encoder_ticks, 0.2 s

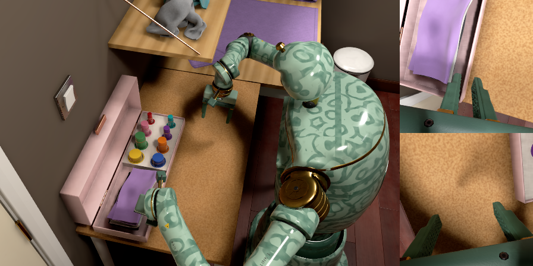R joints 85 44 -63 135 131 -131 42, 408 -150 103, 9 9 -99, 100 2 9, 78. L joints 73 67 -51 120 113 -94 -16, 512 268 100, 26 -32 -91, -96 -1 -27, 18. Torso joints 191. Base. Camera 275 775 1113, 13 -63 -76, -98 -22 2
3020,2549,1333,3588,3538,562,2531,78,2877,2815,1471,3409,3337,974,1863,18,191,0,0,2048

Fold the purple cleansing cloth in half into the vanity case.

2983,2614,1375,3601,3560,555,2482,78,2876,2815,1470,3408,3335,975,1863,18,191,0,0,2048
